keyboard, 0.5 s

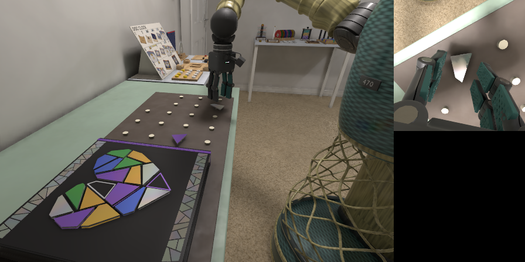R 84 264 736, 0 100 -1, -83 -1 -56, 49. Camera 1110, 0 50 87, 100 0 0

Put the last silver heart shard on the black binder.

> d1 f18 w2 q1
